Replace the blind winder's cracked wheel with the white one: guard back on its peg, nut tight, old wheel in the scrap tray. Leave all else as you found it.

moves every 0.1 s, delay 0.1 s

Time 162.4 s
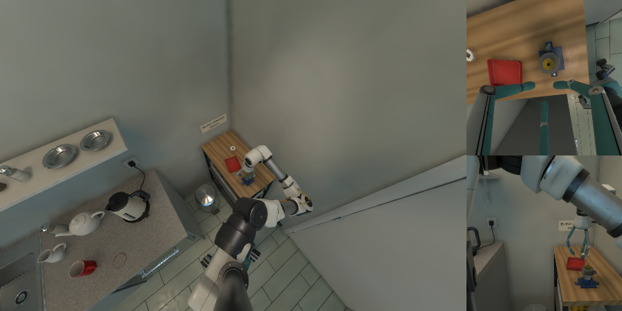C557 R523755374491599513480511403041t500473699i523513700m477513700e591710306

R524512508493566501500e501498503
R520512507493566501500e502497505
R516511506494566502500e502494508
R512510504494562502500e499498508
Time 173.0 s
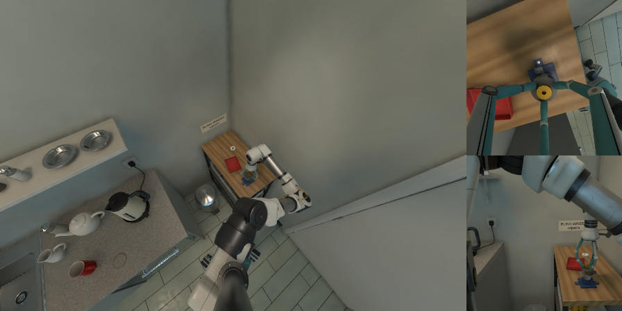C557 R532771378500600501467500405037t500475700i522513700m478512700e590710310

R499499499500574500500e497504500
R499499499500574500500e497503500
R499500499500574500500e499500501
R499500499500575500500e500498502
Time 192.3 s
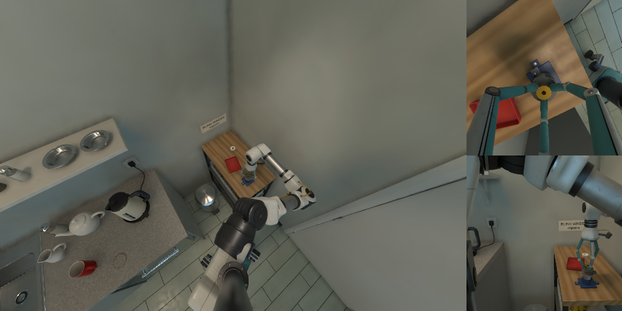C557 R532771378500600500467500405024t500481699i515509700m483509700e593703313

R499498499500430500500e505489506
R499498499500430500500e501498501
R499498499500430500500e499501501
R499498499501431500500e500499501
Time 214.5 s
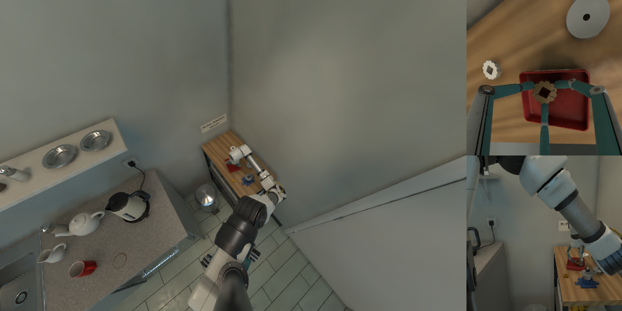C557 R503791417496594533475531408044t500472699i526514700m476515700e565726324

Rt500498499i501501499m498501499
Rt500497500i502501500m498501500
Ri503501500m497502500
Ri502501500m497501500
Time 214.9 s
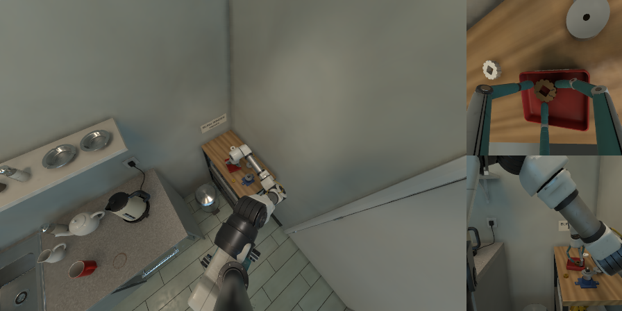C557 R503791417496594533475531408049t500469699i527515699m474516699e565726324

R500494499t500499500i501501500
R500485499e499499502
R500473499m499500500
R499462499
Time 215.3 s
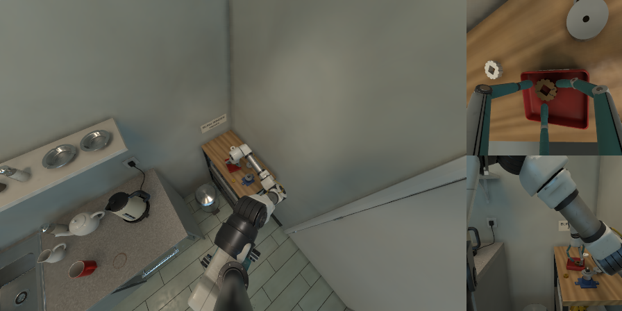C557 R503788417496594533475531408053t500467699i529516700m472517699e565726324

R499459509
R499464528501500500500
R498474548502500499500
R498484562503499499500
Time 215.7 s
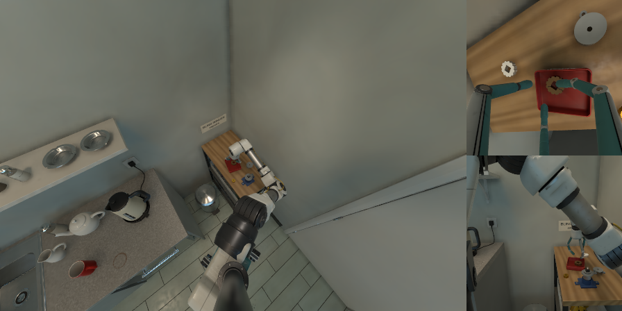C557 R503777422496594534475532409053t500467699i529516700m471517699e565723329

R497493568500499499500
R496499569494498498500
R497505564488499498500e454462564
R499511556485499498500e446460561
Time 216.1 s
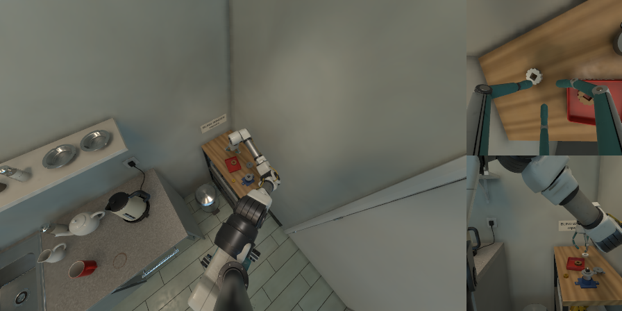C557 R502776443497595531477530407053t500467699i529516700m471517699e557717344

R501516541487500498500e452466547
R502520522492500499500e466478529
R502518508e482487515
R502511500499500500500e492493507
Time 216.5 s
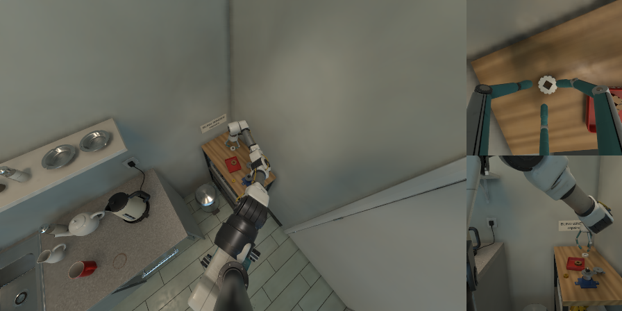C557 R502782454498598518478517404053t500467699i529516700m471517699e543706359

hold
hold
hold
hold
hold
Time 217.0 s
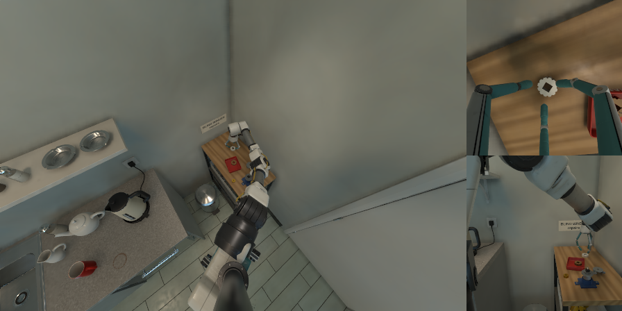C557 R502784455498599517478516404053t500467699i529516700m471517699e542705360

hold
R501498498
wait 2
R500503497t500497500i502502500m498501500
R500509497
R500515497i502501500
R500518498499499500500
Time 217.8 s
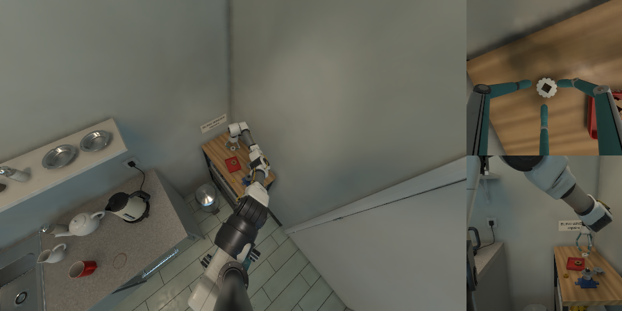C557 R502786455498599517478516404057t500465699i530518699m470517699e541705360

R500517497
R500514497
R499509497
hold
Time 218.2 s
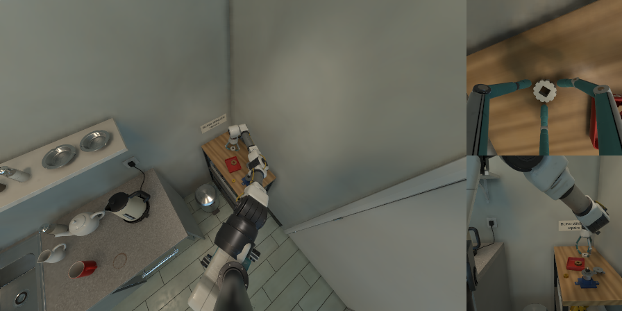C557 R502792455498599516479515404057t500465699i531517699m470517699e539706360

hold
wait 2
Rt500502500i498499500m502499500
Rt500504500i496498500m504498500
Ri496498500
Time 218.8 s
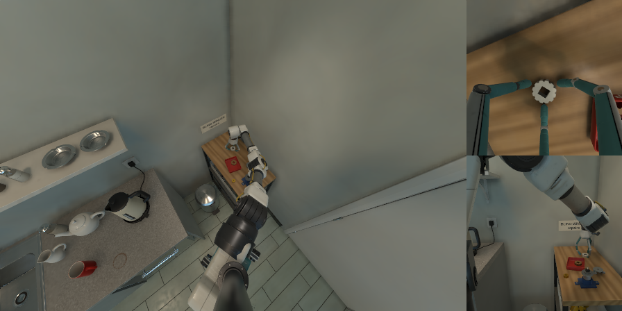C557 R502793454498599516479515404056t500466699i530517699m470517699e539707360

Rt500504500i496498500m504498500
Rt500504500i496498500m504498500
Ri496498500m504498500
Rt500504500i496497500m504498500
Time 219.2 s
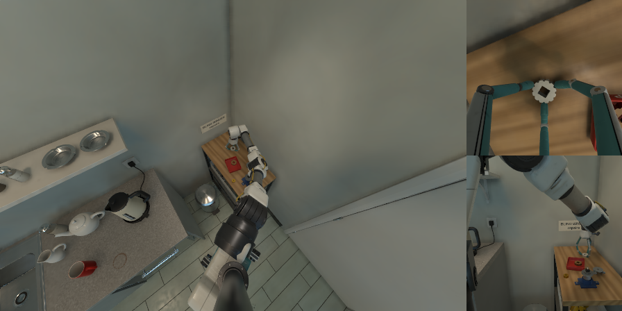C557 R502793454498599516479515404044t500471699i525514700m475514699e539707360

Rt500499501i499500500m500499500
Rt500503499i494497498m505497498
Rt500508498i489494497m511494497
R501496498t500511497i486492496m515492496
R501488498
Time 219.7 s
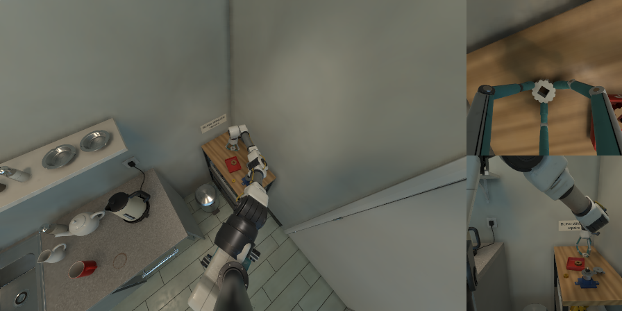C557 R502793455498599516479515404040t500474698i523513699m477513699e539707360

R501478498
R501463498m512494496
R502452496501499500500e513490503
R504441491504497500500e527490498
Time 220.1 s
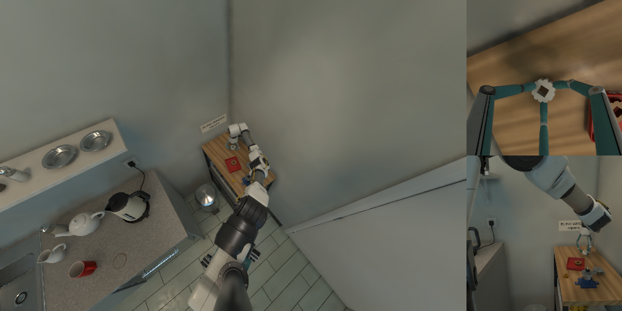C557 R502786454498599516479516404038t500475698i523512699m477512699e541705360

R506436482507493499500e540491490
R511439468511489498500e550502477
R516447455513485496500e556508465
R521462443513481494500e559511455
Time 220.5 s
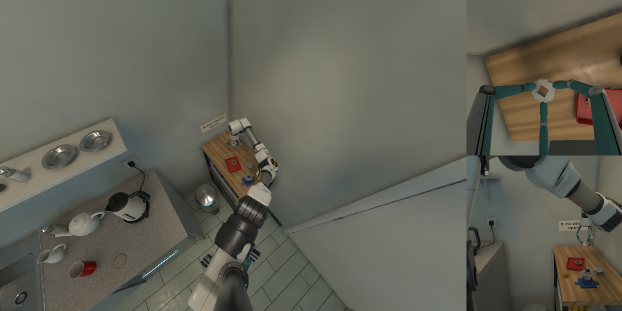C557 R504767449498597524487524404038t500475698i523512699m477512699e553703357

R525476434511479493500
R527487429506477491500e559498452
R529494427502477490500e554493454
R529496428498476490500
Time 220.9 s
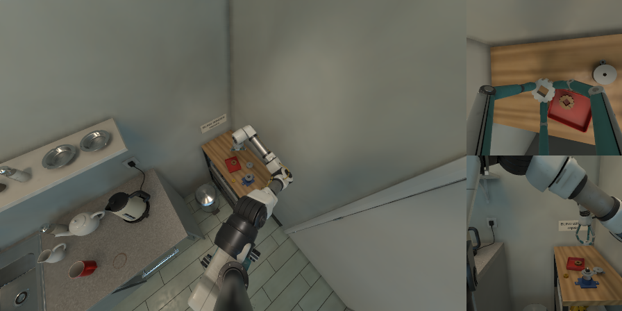C557 R511760431498594535510535407038t500475698i523512699m477512699e571706342

R529498428494476491500
R529498429490476495500
R530498430487476498500e529500454
R531499431485477502500e525503451
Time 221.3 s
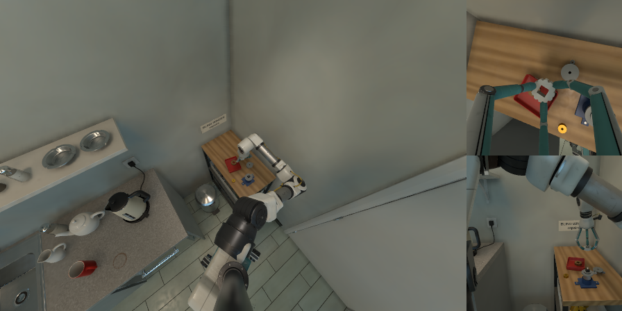C557 R520760408498596529537528412038t500475698i523512699m477512699e586703328

R530500432485479504500e522503449
R528502437487484505500
R524504444491489504500
R517510458
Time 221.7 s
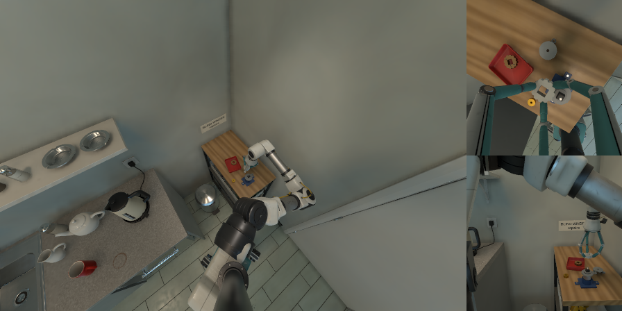C557 R529760386489598514555517418038t500475698i523512699m477512699e593704312

R510516473
R504515487
R501510495499500500500
hold
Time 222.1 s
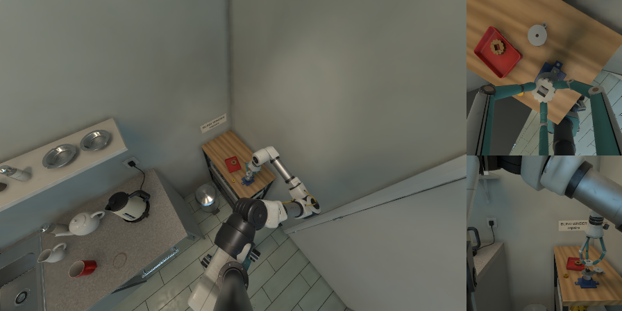C557 R532764378487599510558516420038t500475698i523512699m477512699e596705301

hold
hold
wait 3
R498499500
R497499501
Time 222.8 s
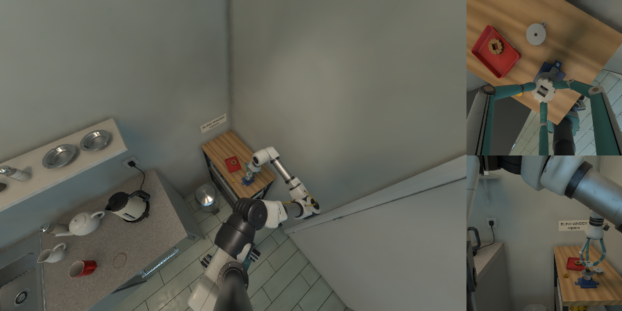C557 R533765378487599510557515420038t500475698i523512699m477512699e596705300

hold
hold
hold
hold
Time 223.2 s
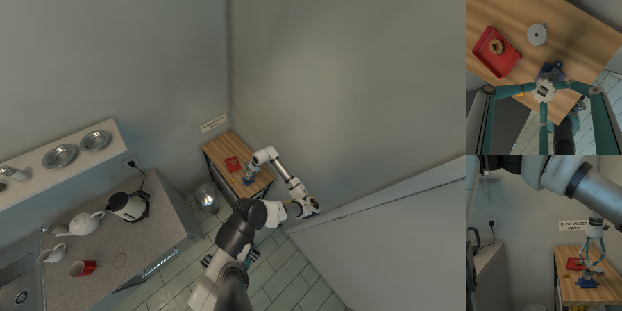C557 R532765378487599510557515420038t500475698i523512699m477512699e596705301

R499502497500499500500
R499506496
R499510496500498500500
R499514497
R499516499
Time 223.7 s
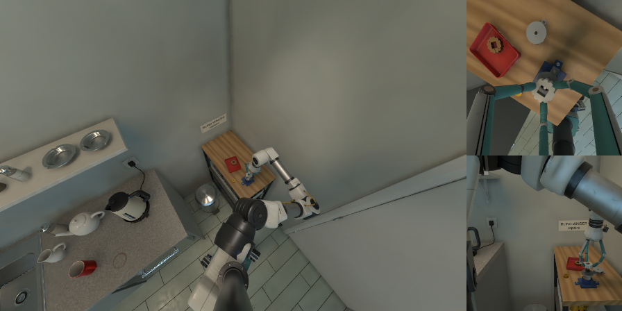C557 R532768377487599509559515420038t500475698i523512699m477512699e596705300

R499517499
R499516499
R499514499
R498510499
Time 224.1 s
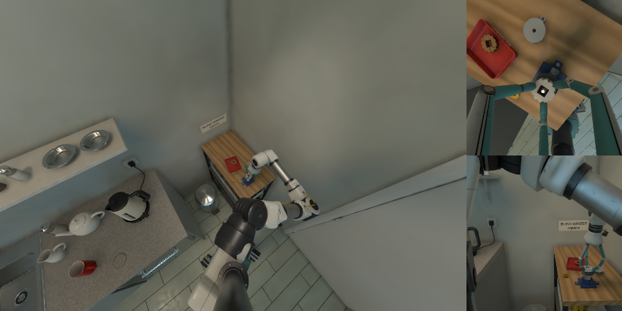C557 R532773377487599509559515421038t500475698i523512699m477512698e595706299

hold
hold
Ri486493496m511495498
hold
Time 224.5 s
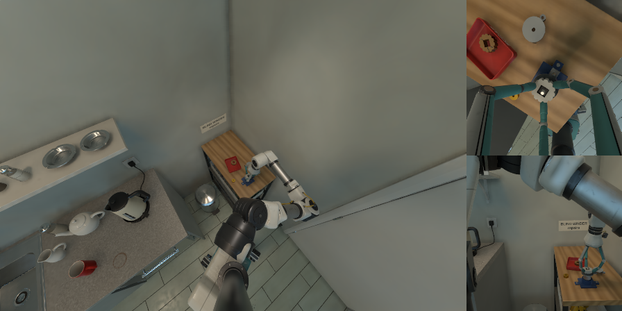C557 R532775378487599510559516421038t500475698i523512699m478512698e595707299

hold
Rt500503499i493496498m506497498
Rt500499500i500499500m500500499
Ri501500500m499500500
R499501499t500498500i501501500m499501500
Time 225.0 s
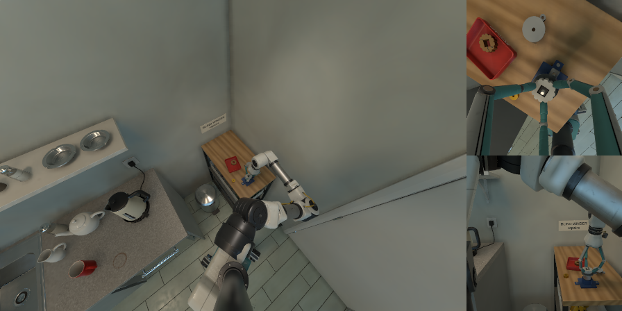C557 R532775378487599510559516421039t500475698i524512699m477512699e595707299

Rt500497500i501501500m498501500
Rt500496501i502502500m498501500
Rt500488502i507505500m492505500
Rt500482502i509506500m491506500
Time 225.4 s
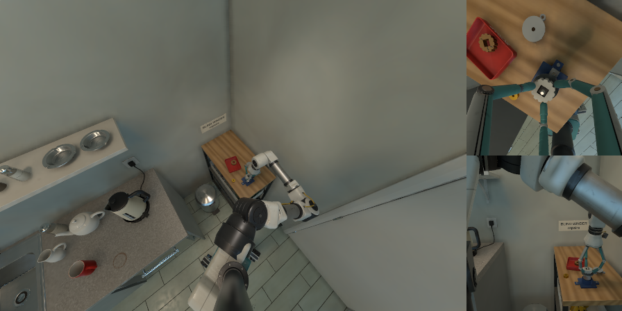C557 R532775378487599510559516421044t500474697i526514699m475513699e595707298

Rt500481502i507505500m492505501
Rt500494501m496503501
Rt500502500
Rt500505500
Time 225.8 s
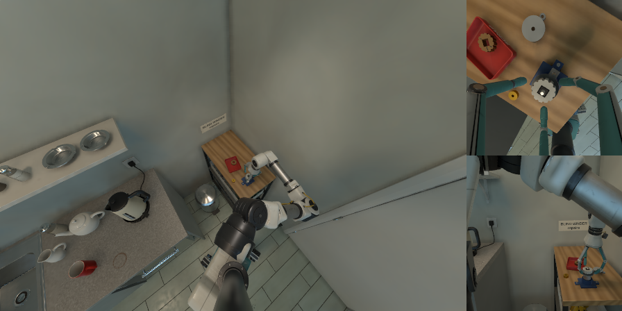C557 R532775377487599509559515421069t500456700i534519699m466519700e595707298

hold
hold
R499494499
R499485499
R499473500
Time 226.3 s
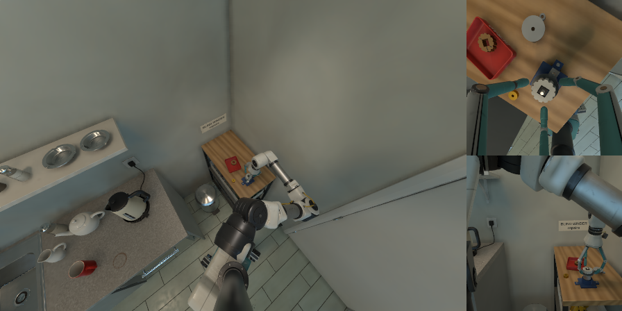C557 R532775377487599509559515421067t500460700i534519699m466519700e595707298

R499462501
R499460510504501497500
R500467526509501492500
R501478540514502488500
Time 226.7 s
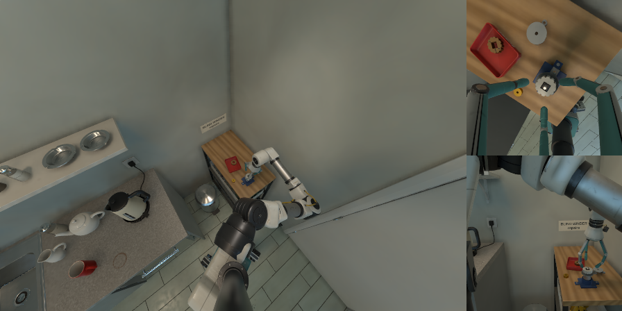C557 R532765378487599510559516421067t500460700i534519699m466520700e597704301

R502488551518502486500e494494533
R503499556515502488500
R505511560508501492500
R506522556497501497500
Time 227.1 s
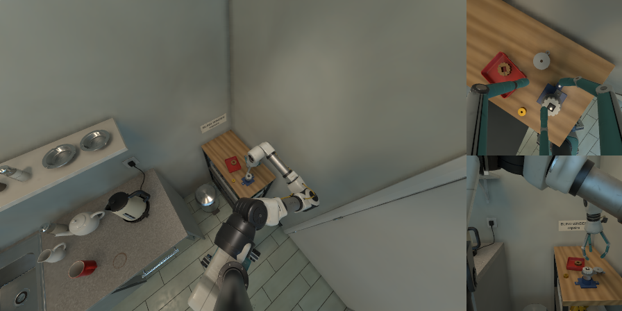C557 R534760393501597526560520422067t500460700i534519699m466520700e596701311

R505530547486500500500
R504535534480500503500
R502538522478500503500
R501537513482500503500
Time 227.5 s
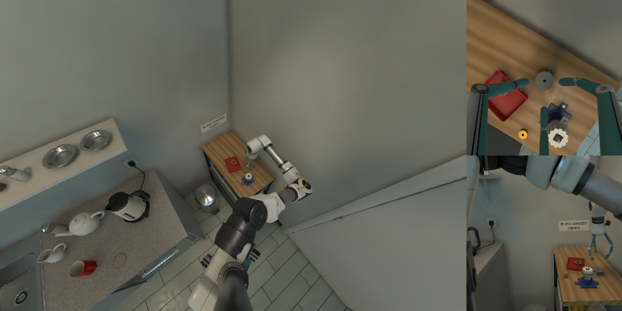C557 R536769409503599516560512421067t500460700i534519699m466520700e590700326

R500533506
R500524501
R500514499
hold
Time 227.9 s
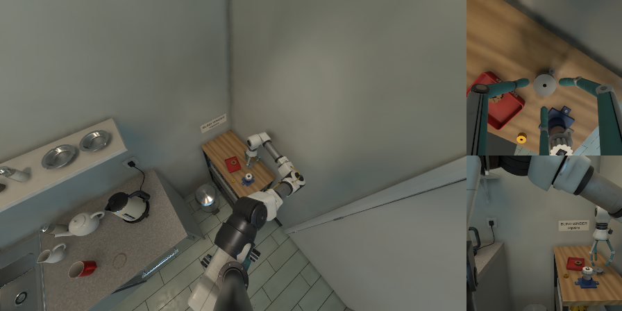C557 R536781410500600500560500420067t500460700i534519699m466520700e584700333

hold
hold
hold
hold
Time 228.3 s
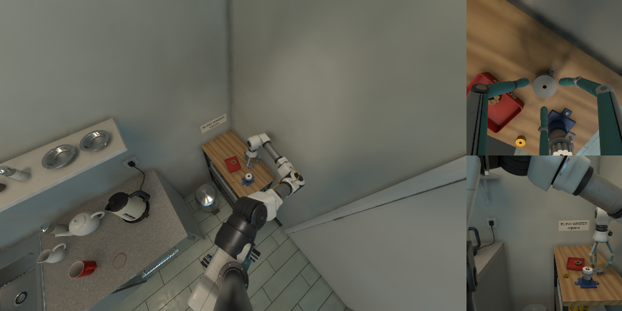C557 R536782411500600501560501420067t500460700i534520699m466520700e583701333

hold
hold
R501498498
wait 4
R499505498
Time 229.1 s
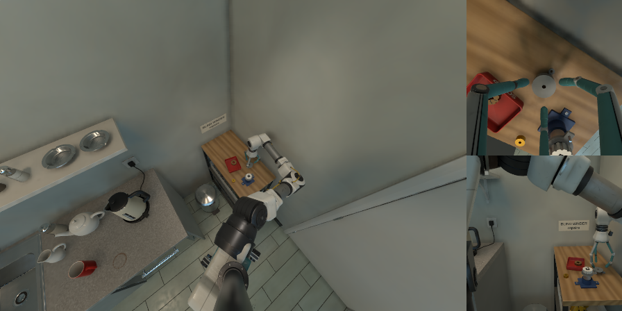C557 R537782411500600501560501420067t500460700i534520699m466520700e584701333

R499512498
R499519498
R499521499e491511501
R499520499
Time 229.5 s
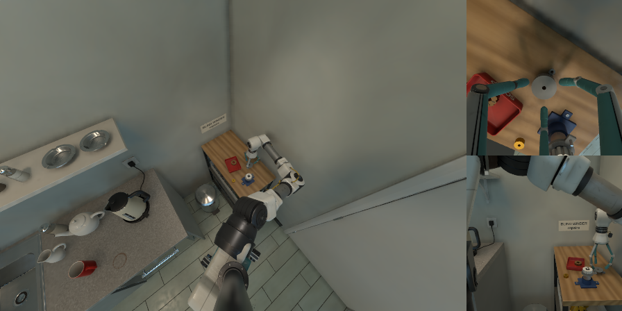C557 R537785410500600501560501420067t500460700i534519699m466520700e583702333

R499517499
R500511499
hold
hold
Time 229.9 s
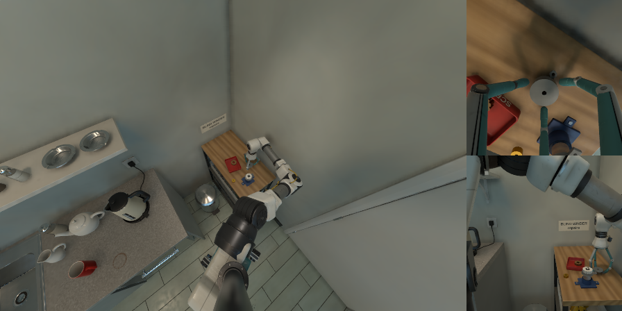C557 R537792410500600501560500420067t500460700i534520699m466520700e581705333

hold
hold
Rt500505500i496498500m505498500
hold
Rt500505500i496498500m505498500
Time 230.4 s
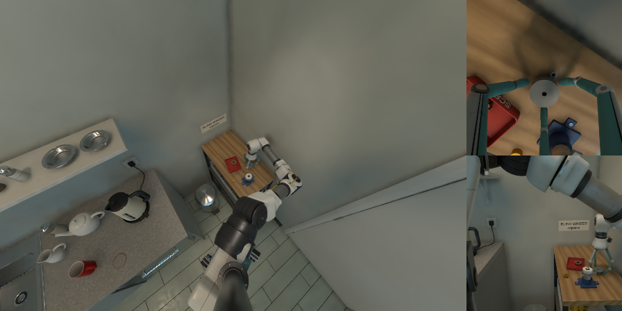C557 R537792410500600501560501420065t500461700i534519699m466519700e581705333

Rt500505500i496498500m505497500
Rt500505500i496498500m505497500
Rt500505500i496498500m505497500
Rt500502499m503498499
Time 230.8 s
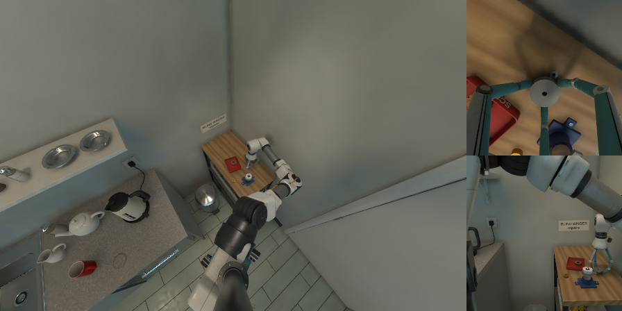C557 R537792410500600501560501420053t500467700i529517700m472517700e581705333

Rt500506498i492495498m508495497
Rt500510497i486492496m514492496
Rt500512498i485491496m515491496
R499494499t500511498
R499485499
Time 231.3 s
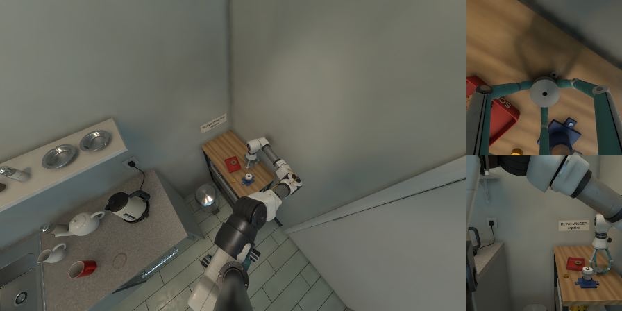C557 R537792410500600501560501420051t500469699i528516699m473516699e581705333

R500473498
R500461497502500500500
R499453495507500499500e514490491
R498450490515500497500
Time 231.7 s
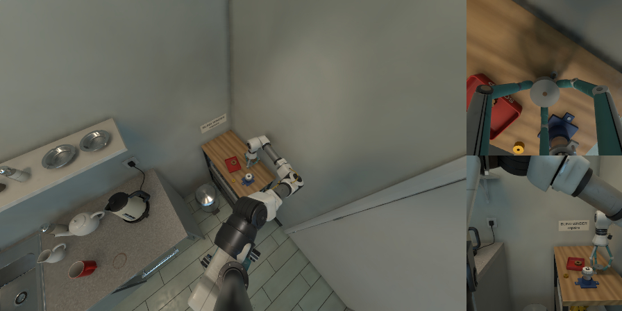C557 R537786410500600501559501420050t500469699i528516699m473516699e583702332

R498450483522501496500
R497449475525501496500
R495453464520501497500
R494460452509501499500
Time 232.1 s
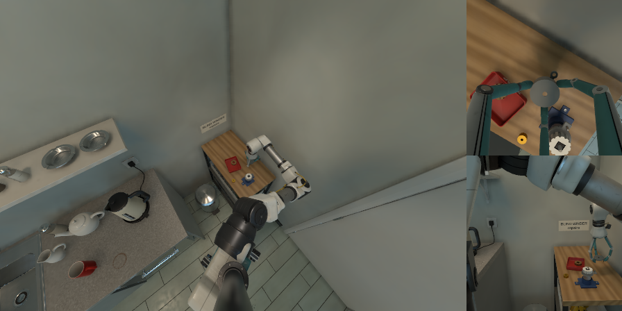C557 R536770408503598521559515421050t500469699i528516699m473516699e591700323

R492472446495500501500
R493484448483500502500
R493494453477500503500
R494500456477500503500
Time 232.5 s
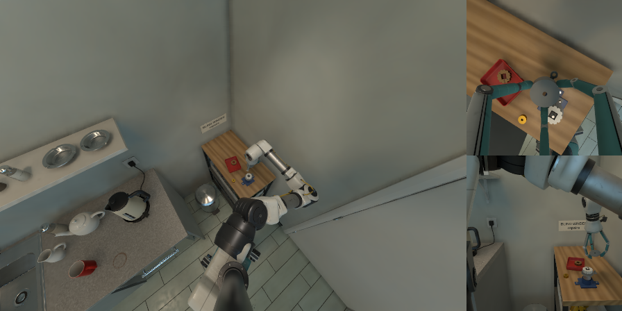C557 R534760394503597523559517421050t500469699i528516699m473516699e596699315

R494506463482500503500
R496513473489500502500
R497514484494500501500
R498511492
